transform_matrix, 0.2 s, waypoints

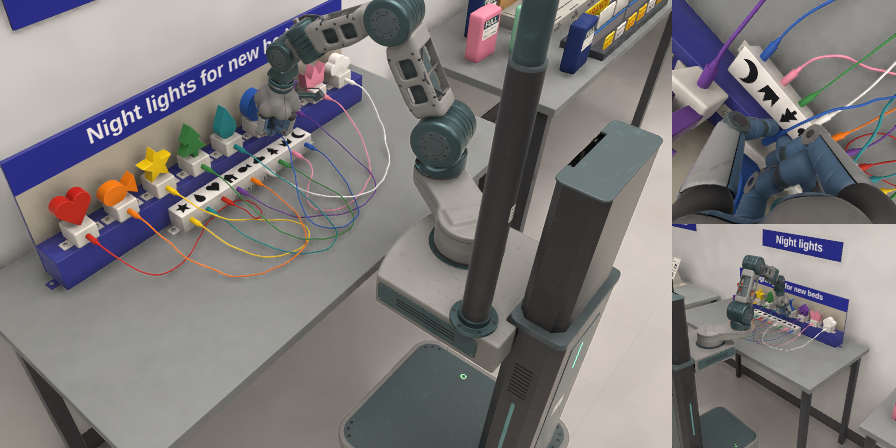R 642 -9 110, 29 -1 -96, -9 100 -4, 3, tips 0 -23 156, -16 0 128, 0 -1 145, 22 0 96. Base. Camera -391 924 1056, 49 -56 -67, -75 -66 0
matrix: -0.954 -0.089 0.286 0.642 -0.096 0.995 -0.011 -0.009 -0.283 -0.038 -0.958 0.110; gripper: 0.003; thumb: 0.000 -0.023 0.156; index: -0.016 0.000 0.128; middle: 0.000 -0.001 0.145; ring: 0.022 0.000 0.096
base: 0.000 0.000 0.000

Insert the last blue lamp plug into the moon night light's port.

matrix: -0.953 -0.090 0.288 0.648 -0.097 0.995 -0.010 -0.009 -0.286 -0.038 -0.957 0.110; gripper: 0.000; thumb: 0.000 -0.010 0.150; index: -0.017 0.000 0.127; middle: 0.000 -0.013 0.135; ring: 0.023 0.000 0.099
